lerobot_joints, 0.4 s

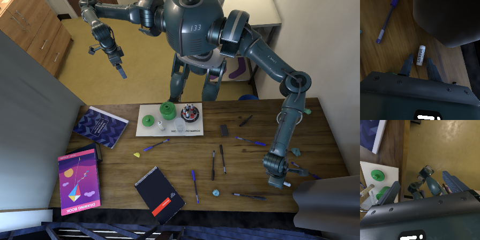R joints 109 76 -93 133 -76 98 -81, 315 -282 202, 1 0 -100, -65 -76 -1, 110. L joints 78 64 -99 63 63 -71 97, 483 633 16, 1 50 -86, 100 -4 -1, 35. Torso joints 356. Base. Camera 720 321 839, -36 -26 -90, -43 90 -9
{"right_j1.pos": 109.3, "right_j2.pos": 75.6, "right_j3.pos": -93.0, "right_j4.pos": 132.9, "right_j5.pos": -75.8, "right_j6.pos": 97.8, "right_j7.pos": -80.9, "right_grip.pos": 100, "left_j1.pos": 78.3, "left_j2.pos": 64.1, "left_j3.pos": -99.5, "left_j4.pos": 62.7, "left_j5.pos": 62.8, "left_j6.pos": -71.2, "left_j7.pos": 96.7, "left_grip.pos": 32, "t1.pos": 356.0, "forward.pos": 0.0, "left.pos": 0.0, "turn_left.pos": 0.0}

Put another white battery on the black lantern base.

{"right_j1.pos": 109.3, "right_j2.pos": 75.6, "right_j3.pos": -93.0, "right_j4.pos": 132.9, "right_j5.pos": -75.8, "right_j6.pos": 97.9, "right_j7.pos": -80.9, "right_grip.pos": 100, "left_j1.pos": 78.2, "left_j2.pos": 64.1, "left_j3.pos": -99.5, "left_j4.pos": 62.4, "left_j5.pos": 62.9, "left_j6.pos": -71.1, "left_j7.pos": 96.5, "left_grip.pos": 0, "t1.pos": 355.9, "forward.pos": 0.0, "left.pos": 0.0, "turn_left.pos": 0.0}
